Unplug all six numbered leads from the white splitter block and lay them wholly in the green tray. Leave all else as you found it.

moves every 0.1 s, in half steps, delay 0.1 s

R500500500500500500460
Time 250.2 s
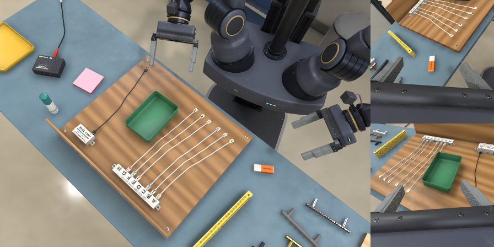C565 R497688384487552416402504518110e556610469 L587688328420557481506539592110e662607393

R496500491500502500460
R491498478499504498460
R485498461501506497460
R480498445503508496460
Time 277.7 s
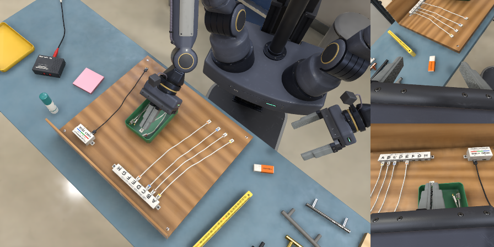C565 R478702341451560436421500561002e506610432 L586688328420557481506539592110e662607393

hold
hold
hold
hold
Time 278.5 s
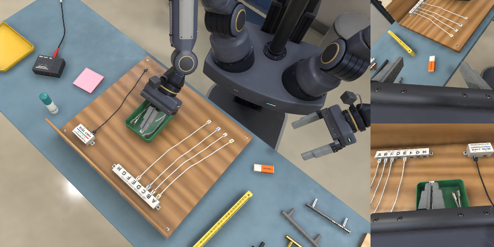C565 R478708342451561437421500562002e503612427 L586688328420557481506539592110e662607393

R501516502
hold
hold
hold
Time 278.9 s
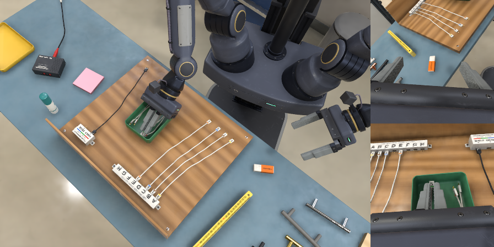C565 R478711342451561438421500561010e502612425 L586688328420557481506539592110e662607393

hold
R500474500
R500450496
R499440467500502500500
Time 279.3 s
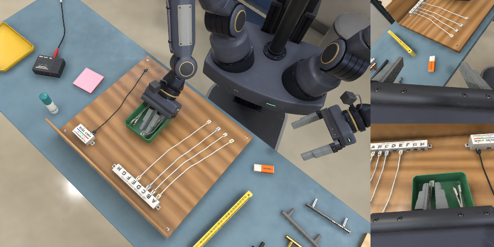C565 R478708342451561438421500562010e505611429 L586688328420557481507539592110e662607393

R499450431500504500500
R499478404
R498508398498504501500
R500530402498504501500
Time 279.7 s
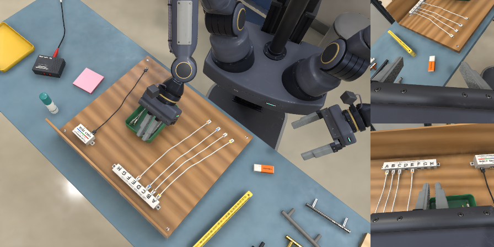C565 R478701327450561439422500563010e504613418 L586688328420557481506539592110e662607393

R501538412498504501500
R502542432
R500542455498502501500
R499534480
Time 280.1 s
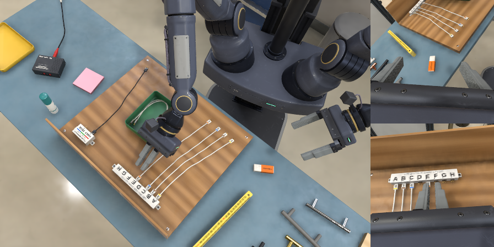C565 R478709310448561440424500565010e501621401 L586688328420557481506539592110e662607394

R499526494
R498512501
R498504501
R501500502
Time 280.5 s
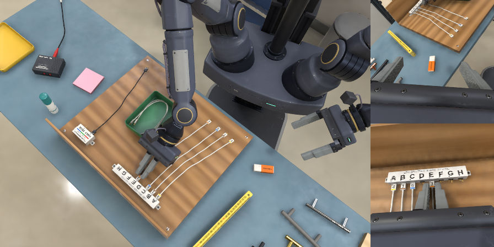C565 R477714308448561440424500565010e500623399 L586688328420557481506539592110e662607394

hold
hold
R500500500
R497500499500500500497
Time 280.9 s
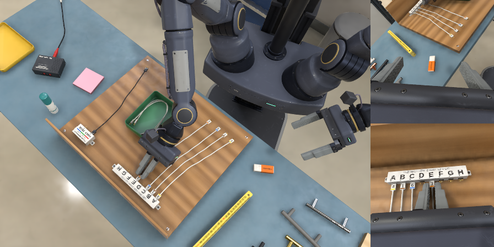C565 R477714308448561440424500565010e500623398 L586688328420557481506539592110e662607394

R497500499
hold
hold
R501498502500500500497
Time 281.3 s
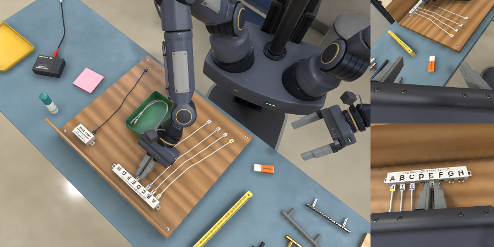C565 R477714308448561440424500565004e500623398 L586688328420557481506539592110e662607393

hold
hold
R505498506
R507498510
R512498514500500500505
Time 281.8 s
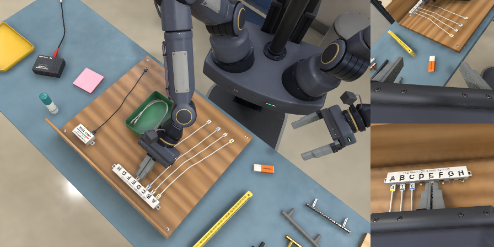C565 R477714308448560440424500565002e500623398 L586688327420557481507539592110e662607394

R515492517
R512468514
R506442508
R509418509
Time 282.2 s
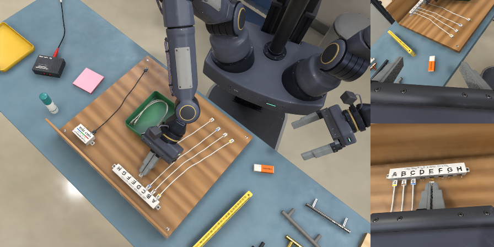C565 R479710310448561440424500565002e502620403 L586688328420557481507539592110e662607394

R513402513
R520396522500498500500
R527396527
R535402534
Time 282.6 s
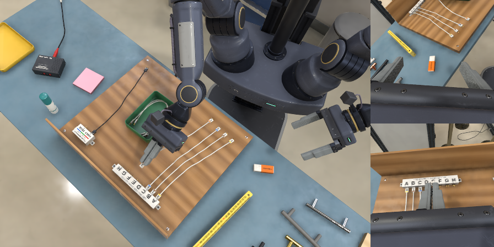C565 R483690314448561440424500565002e507612417 L586688328420557481507539592110e662607393

R539408539
R543414546500498500500
R549420549
R554426554502498499500
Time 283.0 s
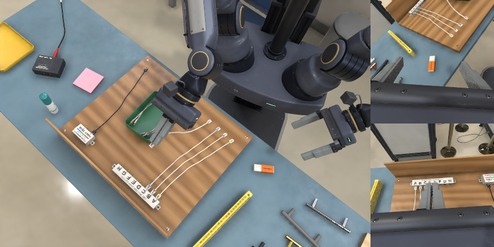C565 R491671322449561439423500564002e511607432 L586688328420557481507539592110e662607393

R558432558
R562438561502498499500
R566444565
R568454569501498497500
